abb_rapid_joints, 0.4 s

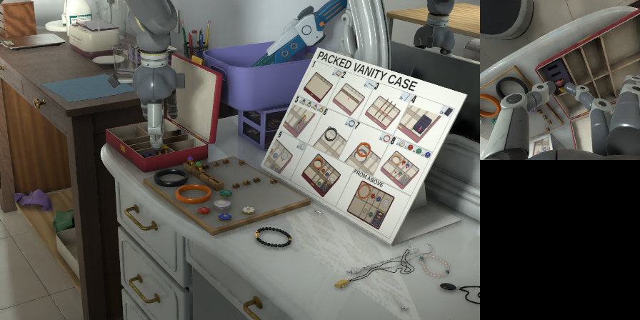R joints -19 42 19 98 -31 47 -32, 538 328 67, 2 4 -100, 38 92 4, 16, tips 0 -21 176, 30 120 161, 0 19 178, -30 122 160. Torso joints 743. Camera 101 -1038 613, 39 83 -39, 91 -42 2
MoveAbsJ [-19.2,42.5,19.4,98.3,-30.6,46.9,-32.1], vmax, fine, tool0;
g_MoveTo 16.5;
Set_thumb [0.0,-21.1,175.8];
Set_index [30.3,119.8,161.3];
Set_middle [0.0,18.7,177.9];
Set_ring [-30.3,121.8,159.6];
Set_torso [742.7];

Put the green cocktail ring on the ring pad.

MoveAbsJ [-12.0,37.8,21.5,99.5,-30.3,51.6,-43.0], vmax, fine, tool0;
g_MoveTo 16.3;
Set_thumb [0.0,-20.7,175.8];
Set_index [30.3,124.8,156.9];
Set_middle [0.0,18.3,177.8];
Set_ring [-30.3,125.8,155.7];
